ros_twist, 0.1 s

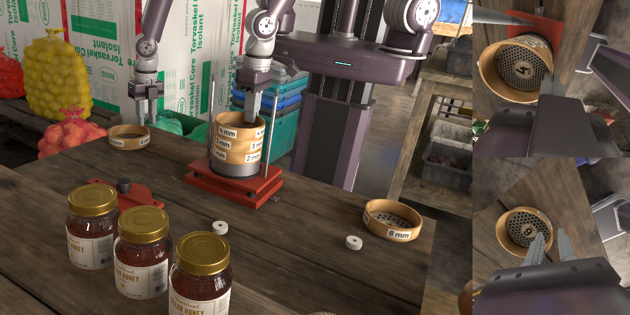R 338 -445 825, 0 0 -100, -94 35 0, 28. L 347 -83 931, 0 0 -100, -100 -1 0, 4. Base. Camera 1164 325 1241, -80 -43 -42, -51 86 9

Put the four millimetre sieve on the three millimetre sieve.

right_twist: {linear: {x: 0.003, y: 0.008, z: -0.065}, angular: {x: 0.00, y: 0.00, z: 0.00}}
right_gripper: {position: 0.028}
left_twist: {linear: {x: 0.000, y: 0.000, z: 0.000}, angular: {x: 0.00, y: 0.00, z: 0.00}}
left_gripper: {position: 0.028}
cmd_vel: {linear: {x: 0.000, y: 0.000}, angular: {z: 0.00}}
